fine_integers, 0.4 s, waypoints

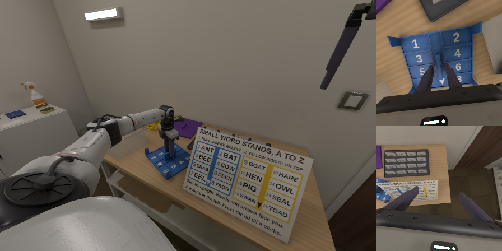R 562 36 520, 40 6 -91, 14 -99 0, 128. L 458 610 50, 0 1 -100, 0 -100 -1, 36. Base. Camera 130 69 587, 57 65 -50, 75 -66 0
56241,3555,52013,-30373,-2115,-6485,12800,45783,60991,4963,-31355,44,-43,3570,0,0,0

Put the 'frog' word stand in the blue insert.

56201,3552,52037,-30370,-2114,-6488,12800,45689,61063,18737,-31359,41,-36,3570,-1,0,0
